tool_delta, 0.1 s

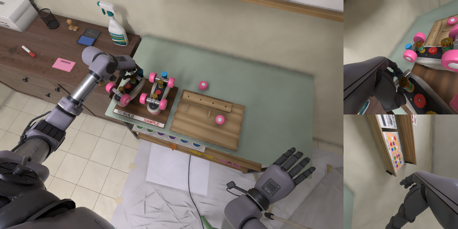R 368 570 45, 82 44 37, 18 -80 57, 96, tips 15 -12 123, 26 105 124, 5 106 125, -16 106 122, -40 102 103. L -198 711 480, 0 100 0, -79 0 -62, 5, tips 14 -32 107, 22 -60 109, 5 -45 63, -12 -42 56, -28 -40 51. Base. Head 33 69. Camera 869, 0 93 36, 100 0 0

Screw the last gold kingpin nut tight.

R498499500500500500500t500500500i500500500m500500500r500500500 L506501501500501546495t502498499i500506497m500500501r500500500l500500500 B500500500 E499500
